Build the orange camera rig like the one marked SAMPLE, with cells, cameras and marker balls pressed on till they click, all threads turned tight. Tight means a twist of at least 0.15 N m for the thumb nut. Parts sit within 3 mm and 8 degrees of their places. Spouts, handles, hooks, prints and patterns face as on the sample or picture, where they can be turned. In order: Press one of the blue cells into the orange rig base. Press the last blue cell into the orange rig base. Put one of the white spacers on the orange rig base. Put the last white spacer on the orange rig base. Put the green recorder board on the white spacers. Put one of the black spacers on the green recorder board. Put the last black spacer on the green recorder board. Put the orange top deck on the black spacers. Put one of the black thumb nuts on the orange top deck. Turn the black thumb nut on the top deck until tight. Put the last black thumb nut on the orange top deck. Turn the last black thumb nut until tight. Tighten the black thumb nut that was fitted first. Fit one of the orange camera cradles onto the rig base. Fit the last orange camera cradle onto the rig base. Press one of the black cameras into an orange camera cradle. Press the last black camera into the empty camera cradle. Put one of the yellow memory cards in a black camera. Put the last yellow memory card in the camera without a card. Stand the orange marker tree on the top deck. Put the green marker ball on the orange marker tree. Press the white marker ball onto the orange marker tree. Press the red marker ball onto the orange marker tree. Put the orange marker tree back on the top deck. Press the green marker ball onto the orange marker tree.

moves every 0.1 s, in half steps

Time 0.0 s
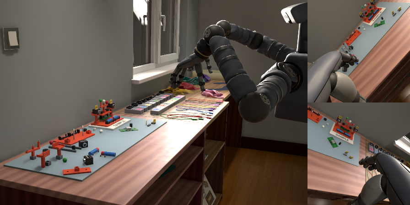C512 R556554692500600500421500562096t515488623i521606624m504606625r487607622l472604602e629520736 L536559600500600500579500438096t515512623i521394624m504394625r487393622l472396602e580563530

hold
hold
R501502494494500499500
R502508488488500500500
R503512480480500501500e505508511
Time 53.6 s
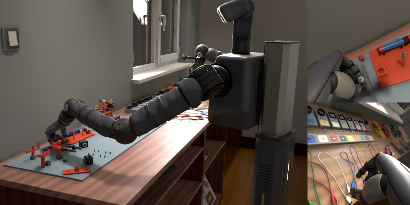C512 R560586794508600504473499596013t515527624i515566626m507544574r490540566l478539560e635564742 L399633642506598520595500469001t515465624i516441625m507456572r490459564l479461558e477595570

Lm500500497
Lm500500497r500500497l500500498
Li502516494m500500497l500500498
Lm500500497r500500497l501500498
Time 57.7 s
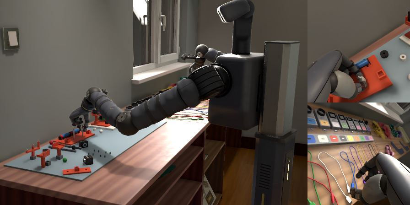C512 R560586794508600504473499596013t515527624i515566626m507544574r490540566l478539560e635565743 L417626680505598519590504456002t517464624i516441625m507455563r490457556l478459551e479594592

L500510500
L500510500
L500512500
L500510500
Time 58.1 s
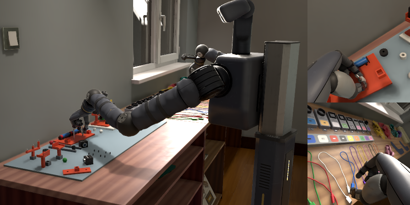C512 R560586794508600504473499596013t515527624i515566626m507544574r490540566l478539560e635565743 L417628680505598519590504456002t517465624i516441625m507455563r490457556l478459551e479595592

L502510500
L502510500
L500512500
L500512500t501484494
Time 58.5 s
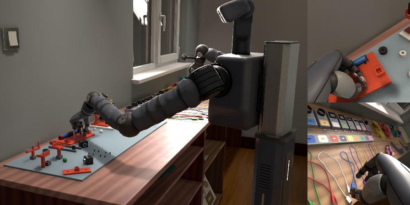C512 R560586794508600504473499596013t515527624i515566626m507544574r490540566l478539560e635565743 L417631680505598519590504456002t517465624i516441625m507455563r490457556l478459551e480596592

L500510500
L500506500
hold
hold
L500502498t501488496i501512496
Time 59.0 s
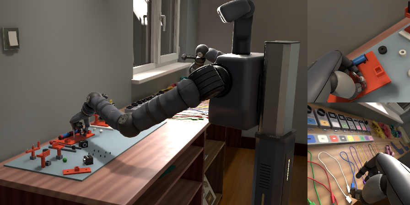C512 R560586794508600504473499596013t515527624i515566626m507544574r490540566l478539560e635564743 L417631680505598519590504456001t516464624i516441625m507455563r490457556l478459551e480596593

L500500500t500496499i500504499
Lt500501500i500499500
Lt500502500i500498500
Lt500503500i500497500
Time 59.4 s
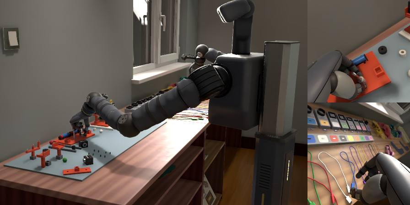C512 R560586794508600504473499596013t515527624i515566626m507544574r490540566l478539560e635565743 L417631680505598519590504456004t516466624i516439626m507455563r490457556l478459551e480596593

L500498500t500504500i500497500
L500490500t500504500
L500480500
L500462500t500502500m500502503r500502504l500500503
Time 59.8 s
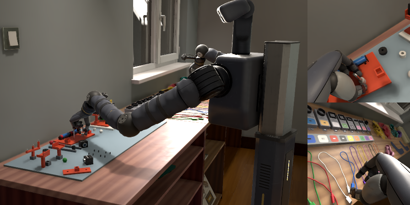C512 R560586794508600504473499596013t515527624i515566626m507544574r490540566l478539560e635565743 L417629680505598519590504456009t516470624i516436626m507455563r490457556l478459551e480595593

L501450504m500501503l500501503
L506450517502498498500m500501507r500502507l501502506
L511462536504496497500m499499505r500501504l500501503
L520486561509492493500m500500504r500500504l500500503
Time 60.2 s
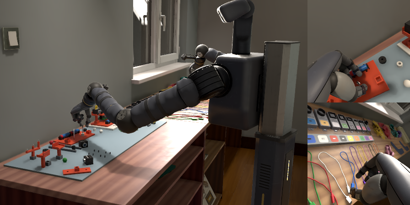C512 R560586794508600504473499596013t515527624i515566626m507544574r490540566l478539560e635565743 L418621682506598520590504457010t516471624i516436626m507457568r490459561l479460556e479592596

L526508580511488491500m500500502r500500502l500500502
L529526588511486491500m500500502r500500502
L527532586511488493500m500500502r500500502
L523534568509490495500m500500502l500500501
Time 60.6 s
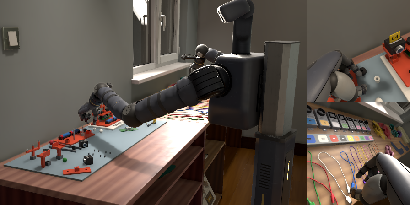C512 R560586794508600504473499596013t515527624i515566626m507544574r490540566l478539560e635565743 L424624702510595529594500466010t516471624i516436626m507456572r490459565l478460558e484590610

L516528546506494497500m500500502r500501501
L507516523504496499500t499500500m500500502r500501501
hold
Ll501501501
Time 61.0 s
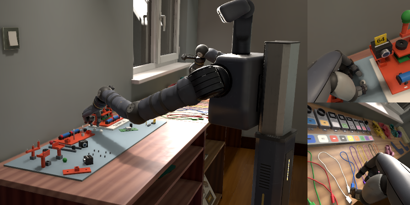C512 R560586794508600504473499596013t515527624i515566626m507544574r490540566l478539560e635565743 L426628708511594533595500469010t515471624i516436626m507456574r490460566l478460559e487589616

hold
L500502498t500502500i499498499
L500504500
L500506500t500502500i499498500
L500512500
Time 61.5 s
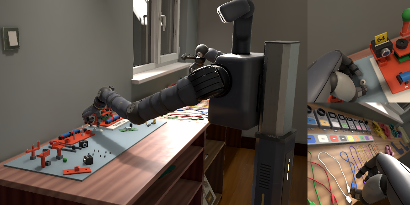C512 R560586794508600504473499596013t515527624i515566626m507544574r490540566l478539560e635565743 L426628708511594532595500469012t515473624i515434625m507456574r490460566l479461560e487590616

L500518498
L500520498
L500518500
L500510500
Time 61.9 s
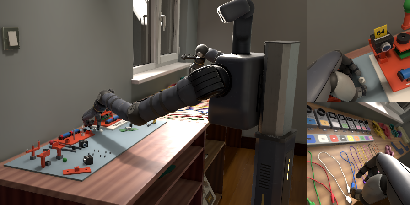C512 R560586794508600504473499596013t515527624i515566626m507544574r490540566l478539560e635565743 L426632708511594532595500469013t515473624i515434626m507456574r490460566l479461560e488591616

hold
hold
hold
Lt501495500i501506500
L500500500
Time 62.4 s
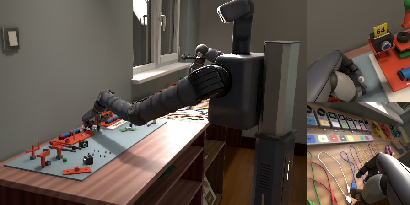C512 R560586794508600504473499596013t515527624i515566626m507544574r490540566l478539560e635565743 L426633708511594532595500469010t515471624i515436626m507456574r490460566l479461560e488591616

Li501506500
Lt500496500i501506500
Li501506500
Lt500501500i500502499
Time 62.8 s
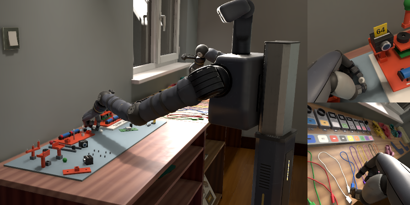C512 R560586794508600504473499596013t515527624i515566626m507544574r490540566l478539560e635565743 L426633708511594532595500469004t515468625i516441626m507456574r490460566l479461560e488591616

Lt501494498i501507497m500500499r500500499l500500499
Lt501487496i502512495m500500497r500500497l500500497
Lt501482494i502515494l501500497
Lm500500497r500500497
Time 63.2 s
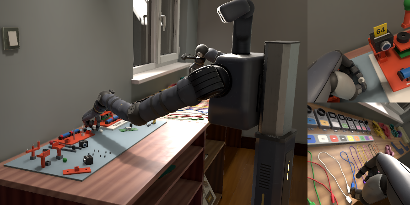C512 R560586794508600504473499596013t515527624i515566626m507544574r490540566l478539560e635565743 L426633708511594532595500469002t516467624i516443625m507456572r490460564l479461557e488591616

Lm500500497r500500497l501499497
Li503515494m500500497r500500497
Lm500500497r500500497
Lm500500497r500500497l500500498
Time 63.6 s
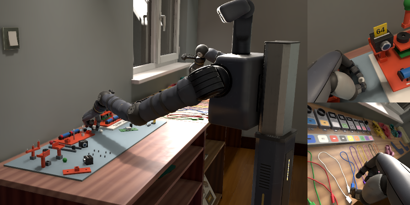C512 R560586794508600504473499596013t515527624i515566626m507544574r490540566l478539560e635565743 L426633708511594532595500469002t515466624i517443625m507456568r491460560l479460554e488591616

hold
L499494496t502485495m500500497r500499497l500500498
L496484487e488498484
L488468470m500500497l500499499
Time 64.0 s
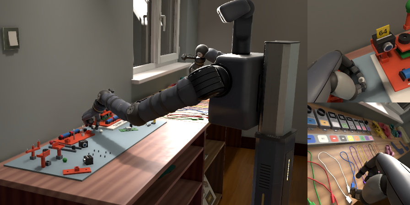C512 R560586794508600504473499596013t515527624i515566626m507544574r490540566l478539560e635564743 L426631707511594532595500469002t515466624i517443625m507456565r491460557l479460552e487591614

L480448451500498500500
L473436430m500499498r499499499l500499499
L467430411
L463436398500498498500
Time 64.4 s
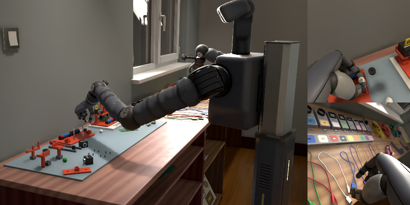C512 R560586794508600504473499596013t515527624i515566626m507544574r490540566l478539560e635564743 L419617690510594533595500470002t515466624i517443625m507455563r490459556l479459551e481592602

L458450392r500498499l500499499
L459472394500498500500
L464496405
L473514426e491504442
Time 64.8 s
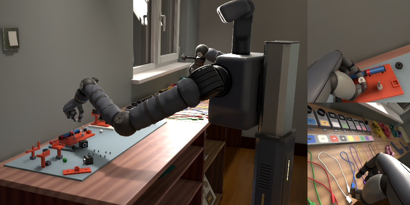C512 R560586794508600504473499596013t515527624i515566626m507544574r490540566l478539560e635564742 L411613669509594533596500471002t515466624i517443625m507455563r490457556l478458550e477593586

L482524453500498498500
L491522477
L497512492498500500500
hold
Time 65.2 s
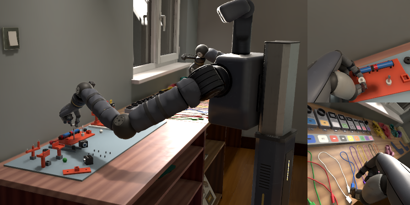C512 R560586794508600504473499596013t515527624i515566626m507544574r490540566l478539560e635564742 L410616664510594533596500472002t515466624i517443625m507455563r490457556l478458550e477594581

hold
hold
L498502500498500498500t503484495
L498504502496500498500
L498506502
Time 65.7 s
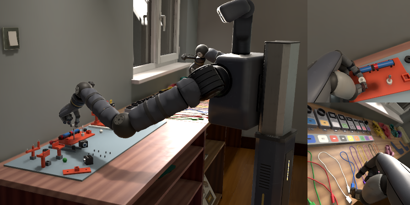C512 R560586794508600504473499596013t515527624i515566626m507544574r490540566l478539560e635564742 L409617664511594531596498472002t517466624i517443625m507455563r490457556l478458550e476593581

L500508500
L500510498
L500512500
L500512500
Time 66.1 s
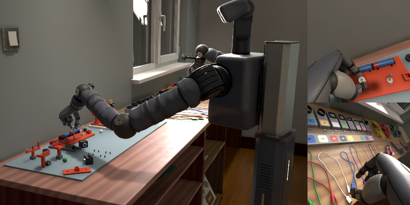C512 R560586794508600504473499596013t515527624i515566626m507544574r490540566l478539560e635564742 L409619664511595531596498472002t517466624i517443625m507455563r490457556l478458550e477594582

L500510500
L500510500
L502510500
L502510500
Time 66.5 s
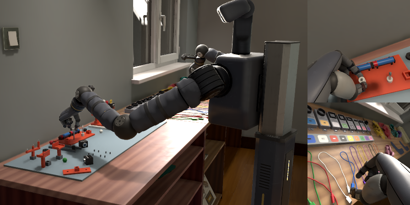C512 R560586794508600504473499596013t515527624i515566626m507544574r490540566l478539560e635564742 L409621664511595531596498472002t517466624i517443625m507455563r490457556l478458550e477595581

L500510500
L500512500
L500510500
L500510500
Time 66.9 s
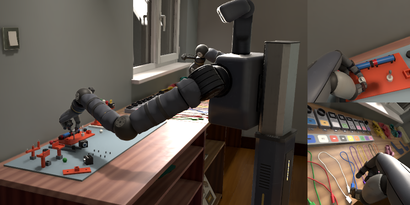C512 R560586794508600504473499596013t515527624i515566626m507544574r490540566l478539560e635564742 L409624664511595531596498472002t517466624i517443625m507455563r490457556l478458550e478595581

L500510500
L500510500
L500510500
L500512500
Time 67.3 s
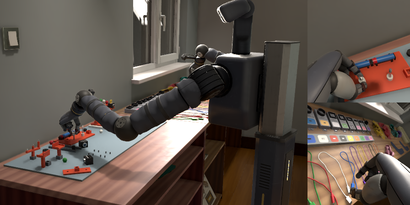C512 R560586794508600504473499596013t515527624i515566626m507544574r490540566l478539560e635564742 L409626664511595531596498472002t517466624i517443625m507455563r490457556l478458550e478596581

L500512500
L500510500
L500510500
L500512500
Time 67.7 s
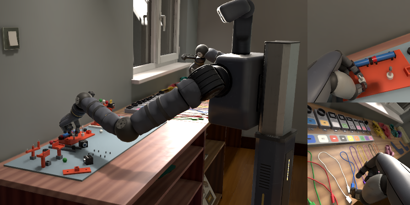C512 R560586794508600504473499596013t515527624i515566626m507544574r490540566l478539560e635564742 L409628664511595531596498472002t517466624i517443625m507455563r490457556l478458550e479597582

L500512500
L500510500
L500510500t500484495
L500510500
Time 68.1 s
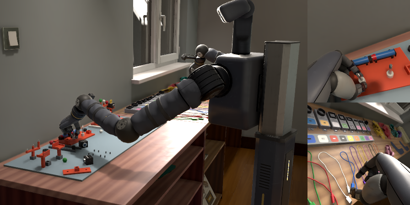C512 R560586794508600504473499596013t515527624i515566626m507544574r490540566l478539560e635564742 L409631664511595531596498472002t517466624i517443625m507455563r490457556l478458550e479598582

L500510500
hold
hold
Lt501488496i501511496
L500500500t500496499i500504499
